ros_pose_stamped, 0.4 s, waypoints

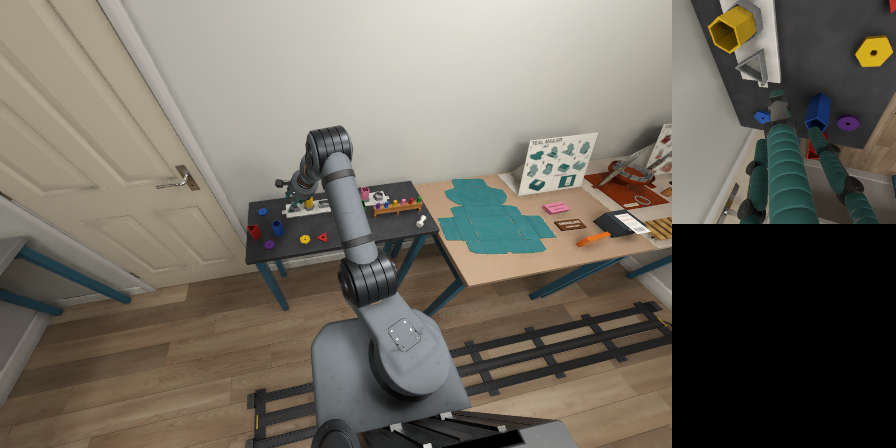R 711 230 167, 35 33 -88, -65 -59 -48, 59. Base. Head -9 52. Camera 14 156 883, 61 -10 -79, -16 -99 0
pose: {position: {x: 0.7114, y: 0.2300, z: 0.1667}, orientation: {x: -0.886, y: 0.392, z: -0.094, w: 0.230}}
gripper: {position: 0.0587}
base: {forward: 0.0000, left: 0.0000, turn_left: 0.000}
head: {pan: -0.163, tilt: 0.909}

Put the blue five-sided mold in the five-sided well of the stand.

pose: {position: {x: 0.6767, y: 0.3073, z: 0.1462}, orientation: {x: -0.916, y: 0.303, z: -0.076, w: 0.253}}
base: {forward: 0.0000, left: -0.0001, turn_left: 0.000}
